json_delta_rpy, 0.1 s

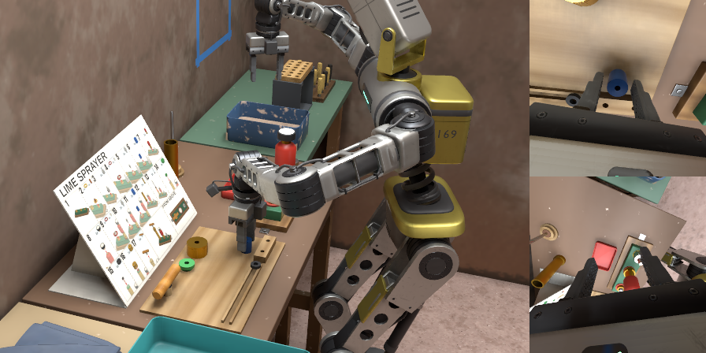R 334 -335 292, 0 0 -100, -97 -23 0, 64. L 392 116 36, 0 0 -100, -42 -91 0, 42. Base. Camera 444 1630 1021, -5 -88 -47, -100 4 4

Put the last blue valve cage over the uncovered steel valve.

{}
